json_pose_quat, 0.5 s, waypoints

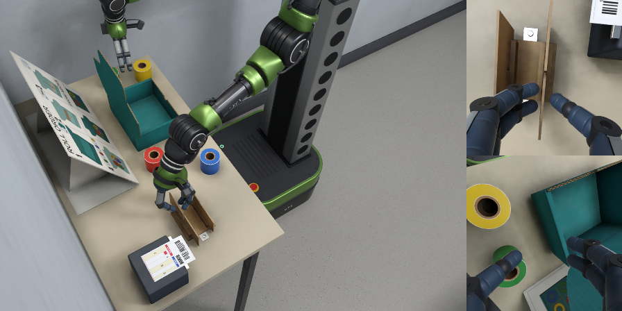R 542 -150 125, 11 41 -91, 23 88 42, 53, tips 0 -36 145, 12 35 147, -12 35 147. L 634 360 66, -1 23 -97, 100 0 -1, 13, tips 0 16 146, 12 -15 147, -12 -15 147. Base. Camera 879 905 1152, -35 -46 -82, -84 54 6
{"right": {"position": [0.542, -0.150, 0.125], "rotation": [0.028, 0.126, 0.968, 0.214], "gripper": 0.053, "thumb": [0.000, -0.036, 0.145], "index": [0.012, 0.035, 0.147], "middle": [-0.012, 0.035, 0.147]}, "left": {"position": [0.634, 0.360, 0.066], "rotation": [0.083, -0.703, -0.702, -0.079], "gripper": 0.013, "thumb": [0.000, 0.016, 0.146], "index": [0.012, -0.015, 0.147], "middle": [-0.012, -0.015, 0.147]}, "base": [0.000, 0.000, 0.000]}

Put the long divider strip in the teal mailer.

{"right": {"index": [0.012, 0.035, 0.146], "middle": [-0.012, 0.035, 0.146]}, "left": {"position": [0.633, 0.361, 0.052], "rotation": [0.082, -0.703, -0.702, -0.080], "gripper": 0.000, "thumb": [0.000, 0.006, 0.146], "index": [0.012, -0.005, 0.147], "middle": [-0.012, -0.005, 0.147]}}
